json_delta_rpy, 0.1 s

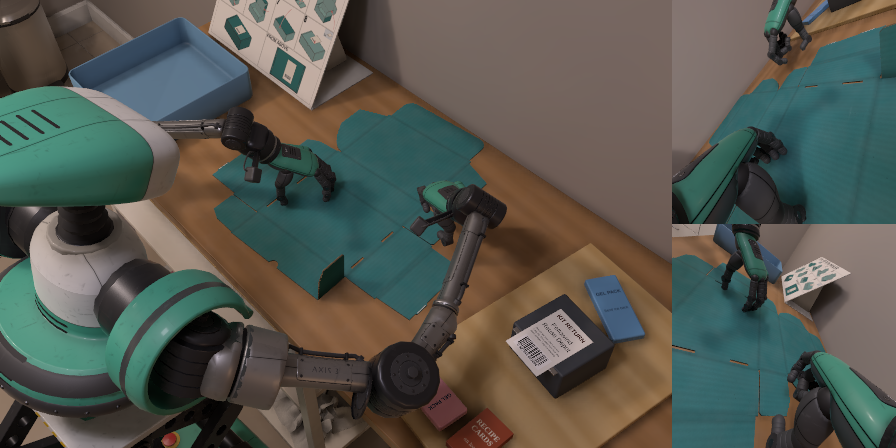R 622 -192 43, 6 13 -99, 41 90 14, 30, tips 16 16 107, 16 78 108, 6 44 74, -10 40 66, -22 39 60. L 527 63 17, 1 -1 -100, -78 62 -1, 70, tips 15 -3 124, 21 -88 126, 4 -88 125, -12 -90 122, -28 -92 108. Base. Camera -132 -768 1157, 43 49 -76, 70 -72 -6

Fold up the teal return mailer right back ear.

{"left": {"grip": 0.71}}
